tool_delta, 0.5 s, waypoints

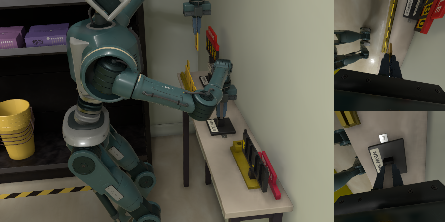R 199 825 1408, 0 100 0, 99 0 11, 15. L 113 550 1652, 0 100 0, 99 0 11, 5. Base. Camera 1674, -1 50 87, 100 3 0

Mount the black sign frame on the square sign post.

R498500498500500499515 L499500500501500501495 B499501500
